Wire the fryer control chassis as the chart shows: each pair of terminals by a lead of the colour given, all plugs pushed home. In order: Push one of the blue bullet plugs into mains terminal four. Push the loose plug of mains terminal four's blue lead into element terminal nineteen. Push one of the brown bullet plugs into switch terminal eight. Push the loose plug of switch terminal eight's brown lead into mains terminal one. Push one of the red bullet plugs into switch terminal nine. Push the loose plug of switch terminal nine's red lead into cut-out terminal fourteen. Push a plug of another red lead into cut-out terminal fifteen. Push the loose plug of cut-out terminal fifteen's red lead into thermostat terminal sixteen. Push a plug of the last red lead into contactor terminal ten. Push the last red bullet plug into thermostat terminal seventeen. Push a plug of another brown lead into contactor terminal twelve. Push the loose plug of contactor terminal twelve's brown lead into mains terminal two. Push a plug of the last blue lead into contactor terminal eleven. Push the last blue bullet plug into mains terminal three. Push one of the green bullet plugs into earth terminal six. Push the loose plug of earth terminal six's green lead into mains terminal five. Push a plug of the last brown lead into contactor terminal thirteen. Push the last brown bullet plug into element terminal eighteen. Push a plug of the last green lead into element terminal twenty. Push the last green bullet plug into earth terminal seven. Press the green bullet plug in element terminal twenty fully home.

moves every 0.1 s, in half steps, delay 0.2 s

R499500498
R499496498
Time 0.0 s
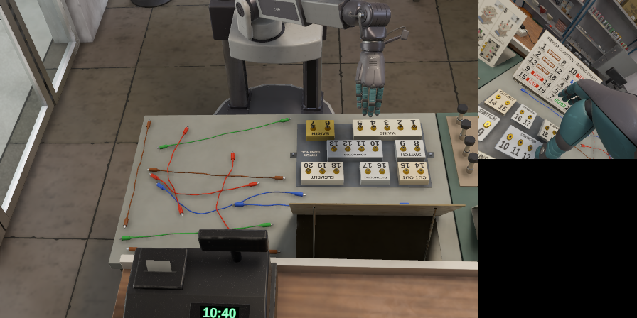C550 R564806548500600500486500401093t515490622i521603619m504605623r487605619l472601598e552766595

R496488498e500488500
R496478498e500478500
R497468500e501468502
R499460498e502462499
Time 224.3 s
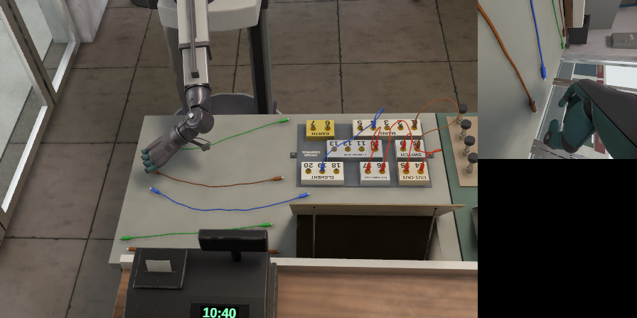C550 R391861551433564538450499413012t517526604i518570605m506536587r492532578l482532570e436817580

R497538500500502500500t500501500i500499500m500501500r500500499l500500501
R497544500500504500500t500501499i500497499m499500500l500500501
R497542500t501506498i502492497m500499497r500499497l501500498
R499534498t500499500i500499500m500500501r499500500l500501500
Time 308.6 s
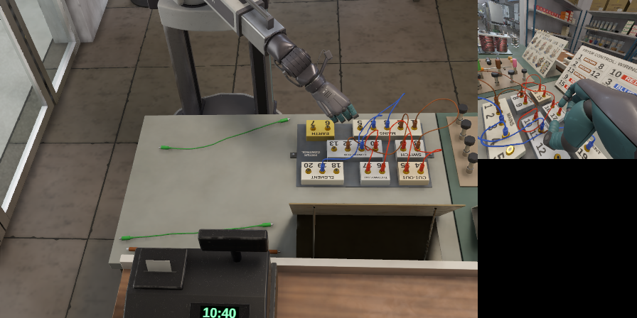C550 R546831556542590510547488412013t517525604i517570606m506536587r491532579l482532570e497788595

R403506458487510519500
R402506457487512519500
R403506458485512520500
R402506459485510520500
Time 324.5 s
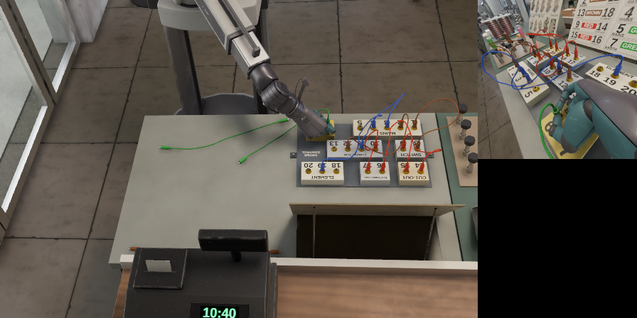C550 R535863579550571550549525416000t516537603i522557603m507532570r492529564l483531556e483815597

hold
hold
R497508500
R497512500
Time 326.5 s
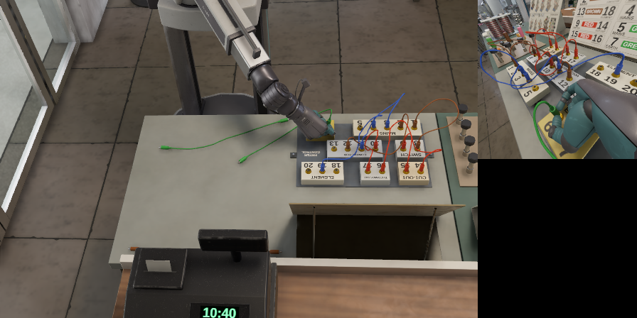C550 R536865579550571550549525416000t516535604i521558603m507532570r492529564l483531557e483816597

Rt501498499i498504501m500502511l500501510
R499498498t501503499i498498500m500504512r499502511l499502512
R501494502t501506499i499496500
R505492503498500501500i500496500l500501505
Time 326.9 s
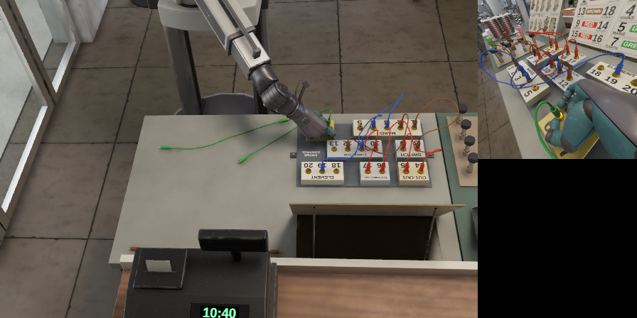C550 R536865579550571550549525416005t517530604i519566605m507534581r492530571l482531564e483816597

R504494502i500496500
R500498500502500499500t500500501i501495499
Rt500496500i501495499
Rt501502497i501496497m500499499r500500499
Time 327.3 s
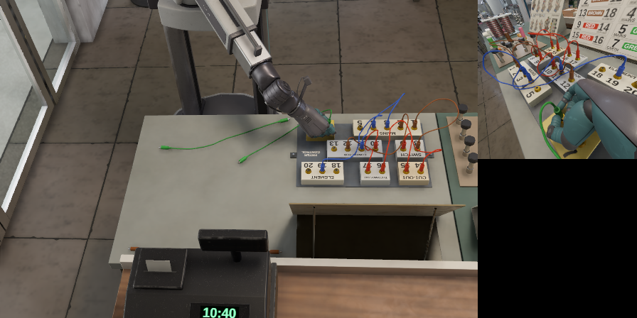C550 R537863580549571550549524416000t517535604i518561605m507537587r491531579l482532570e484815598

Rt502514492i502488492m500498496r500499496l501499497
Rt503523486i504482486l502499496
Rt503523486i502481484m500498496r500499496
Rt504522487i501479483m500498496r500499496l502500496
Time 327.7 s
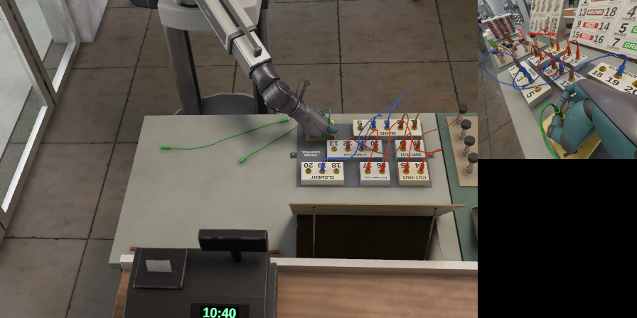C550 R537864580550571550549525416000t518536602i523557603m507535584r491531577l482532569e484815598

R497500497500500497500t505522487m500498496r500499496l501499496
Rt505522486m500499496r500499496l501499496
R497502500t505522485i505478482m500499496r500499496l501499496
Ri505478481m500499496r500499496l501500497
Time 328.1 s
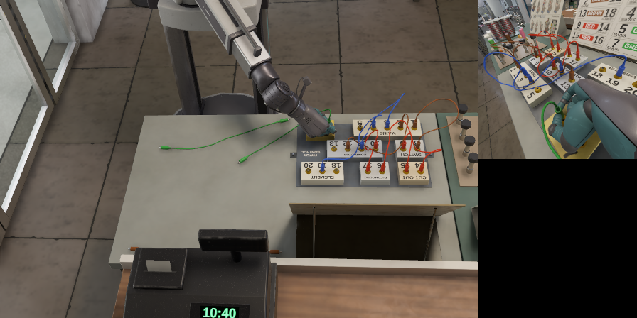C550 R537863580550570550549524416000t517538603i520557604m507533580r492529573l483531563e484815598

Rm500499496r500499496l500500497
Rm500499496r500499496
hold
R494508499m500500497r500500497l500501499
R493518498
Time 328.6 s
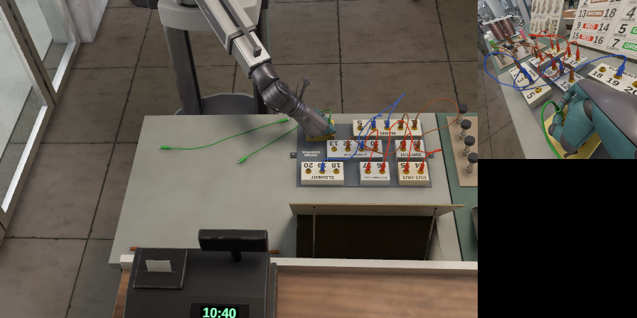C550 R537863580551570550549524416000t517538603i519557604m507532574r492528568l483530559e484815598

R493526501
R493532501m500501498r500501498l501500500
R494528502
hold
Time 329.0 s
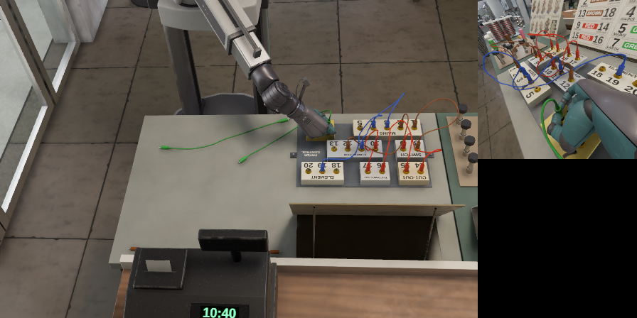C550 R537864580551570550549524416000t519538602i520557603m507532571r492528566l483531557e484816597

hold
R494510502
R494502502
R494502502504502499500
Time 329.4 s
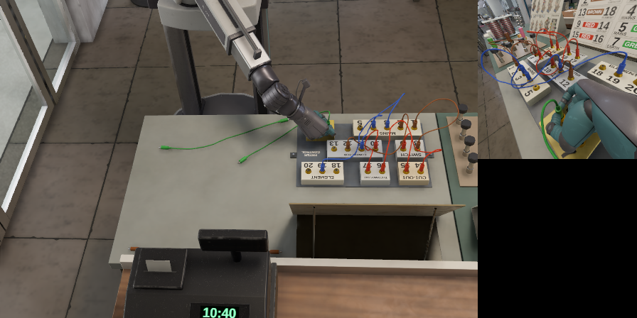C550 R537866580550571549549523416000t520537602i520557602m507533570r492528565l483531556e484817597

hold
hold
Rt502518489i504483487r500500498
R493506501t500506496i501494496r500500499
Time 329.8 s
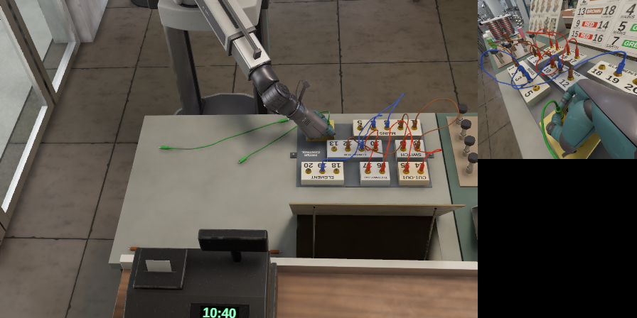C550 R536865580551570550549524416000t519538603i520557603m507533570r492529565l483531557e483817598

Rt500499500i500501500r500500501
Rr500500501
R494504499t500499500
Rt500499500i500499500r500500499
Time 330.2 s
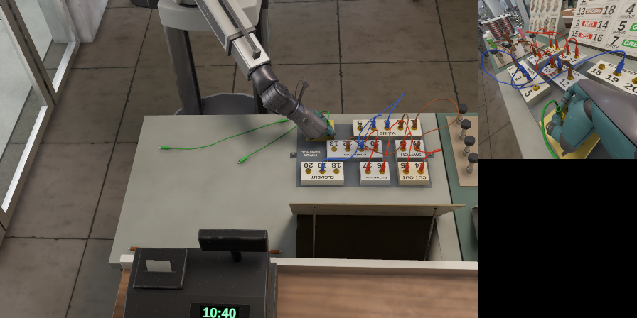C550 R536865580551570550549524416000t519537603i519559603m507533570r492528565l483531557e483817597

Rt500497499i500501500
Rt499492501i499506501m500500505r500500503l500500502
Rt498491501i498508502m500501511r499501504l499500505
Rt499496501m500502511r499503509l499501510
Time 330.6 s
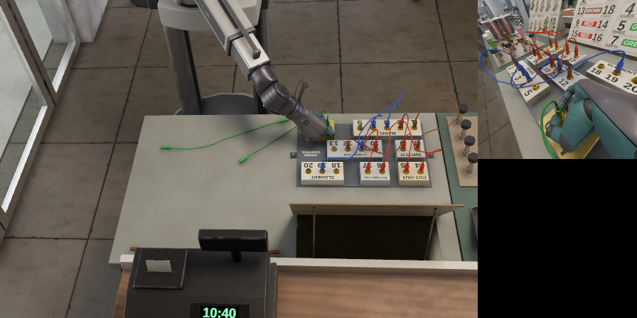C550 R536865580551570550549524416000t519535603i519561604m507533570r492528565l483531557e483817598

R497500497i499502500m499503510r499503510l500501506
R488488492499502498500t500498500i500502500m500501503r499503509
R476468486496504498500t499498500m500501503r499503508l500501502
R470444483493506495500m500501503r500501502l499501506
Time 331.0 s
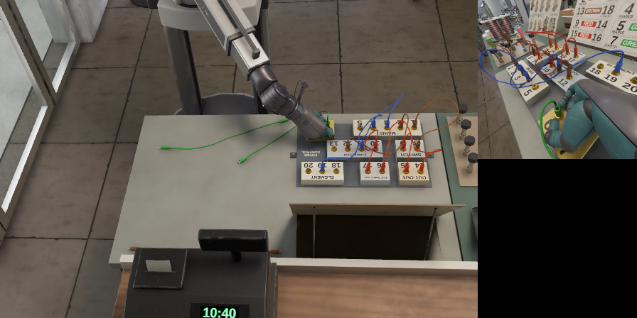C550 R535865579551570550549524416009t518528604i517568605m506535583r491531576l483531565e483817598

R470426483488506495500
R479416487481502503500m500501502r501499498
R486414493476498509500
R492420496473496515500
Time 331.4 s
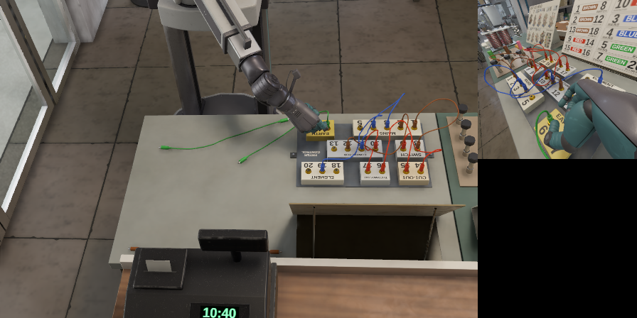C550 R529852576554573542546516413012t517526604i518570605m507536586r491532579l482532570e477808599

R492428496471498519500
R483438488473500520500
R472450482474502522500
R463476471476504525500
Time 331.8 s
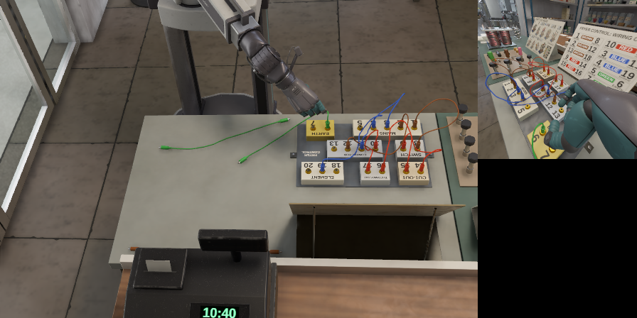C550 R527835574543586526546504411012t517526604i518570605m507536586r492532579l482532570e478791605

R454496463479506528500
R451506460480508529500
R451510463480508529500
R451512466480506529500
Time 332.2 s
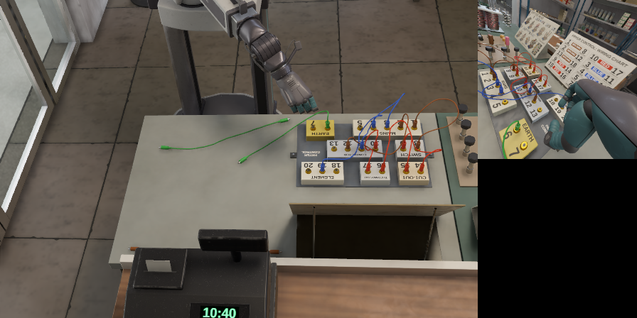C550 R518831567525596509543497410012t517526604i518570605m507536586r492532579l482532570e478783608

R449512467480506529500
R450512468480506529500
R450512471481504531500
R450512471480504532500
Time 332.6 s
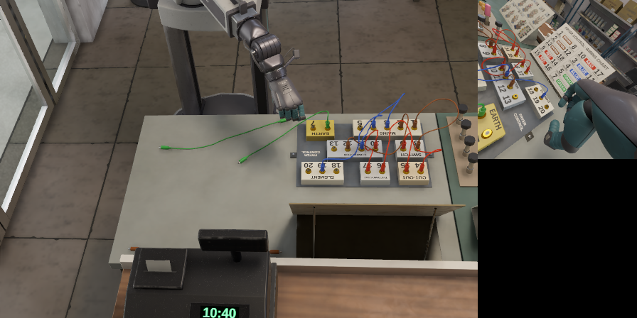C550 R508833560507600495540493409012t517526604i518570605m507536586r492532579l482532570e478783608

R449514472480504532500
R447516474483502532500
R443516475483502532500
R440520474483502532500
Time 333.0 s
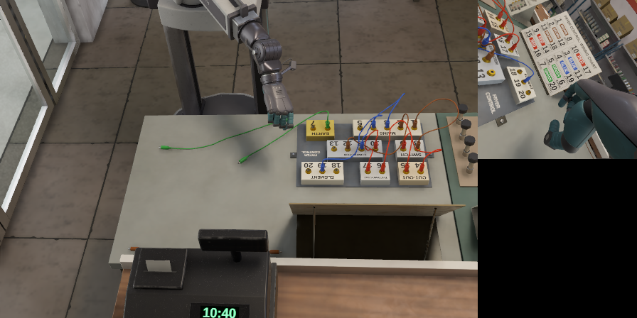C550 R496835553483597481539489409012t517526604i518570605m507536586r492532579l482532570e478786609

R438526479486500533500
R436532483487500534500
R436540488488498536500
R440554500492494535500
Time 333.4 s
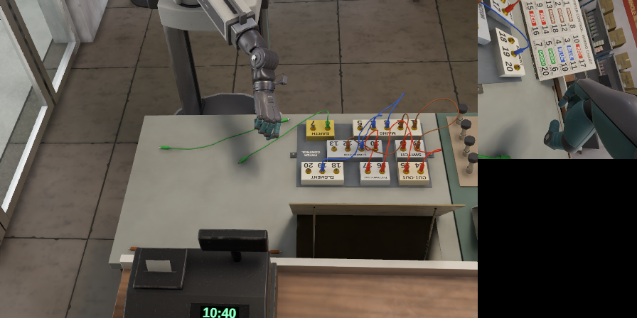C550 R481839547458585468542488410012t517526604i518570605m507536586r492532579l482532570e476792609

R447568515496492532500
R456568526499492530500
R466562531499492524500
R476550530501496514500
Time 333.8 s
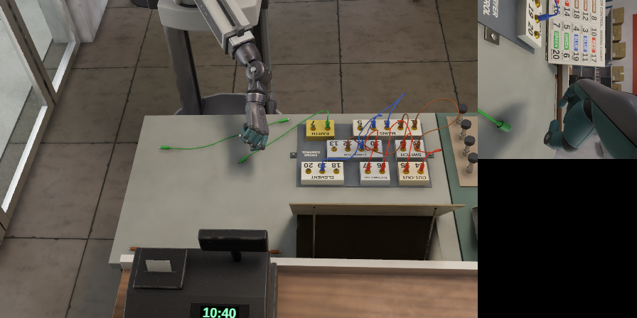C550 R468851549440570461549494413012t517526604i518570605m507536586r492532579l482532570e472805611

R484534521505500506500
R492518509
hold
R497500500500500500500
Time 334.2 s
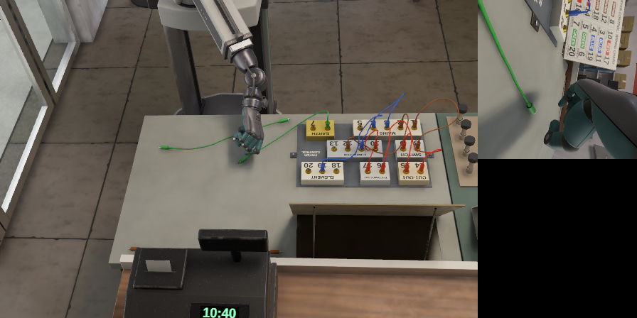C550 R463860554434564460552500414012t517526604i518570605m507536586r492532579l482532570e470815617

hold
R499500498
hold
hold
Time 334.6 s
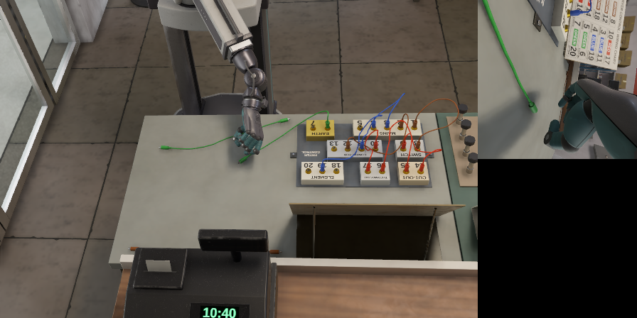C550 R463861555434564460552500414012t517526604i518570605m507536586r492532579l482532570e470815617

R494510499t501501500i500499500
R492524499500502500500t501505498i501495498m500500499r500499498l501500499
R493538498t501501500i500499500m500500501r500500499l501500500
R493544498502504499500t500502499i500497499m499500500
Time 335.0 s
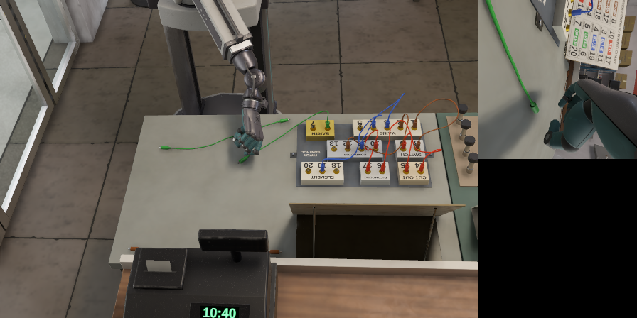C550 R463862555434564460552500414012t517526604i518570605m507536586r492532579l482532570e469816617

R495540497t500507498i501492497m500499497r500499497l501500498
R497534497t500499500i500499500m500501500r499500500l500500501
R499524498t500498501i500502501m500501501
R497516500500500500500i499505502r500500501
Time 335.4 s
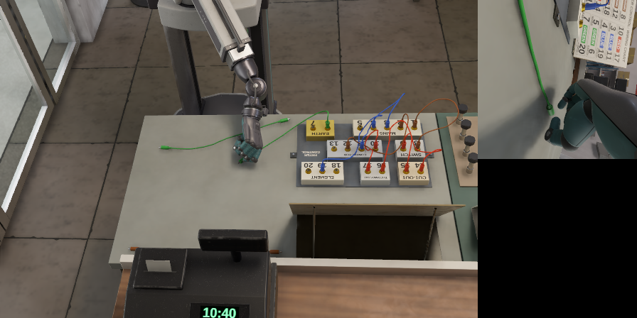C550 R462871554433564462550500413002t518532602i519562603m506535585r492531577l482532569e470823616

R497508500i499502501
hold
hold
R499504498502500499500t500501500i500499500
R499506498t500504501i501496500
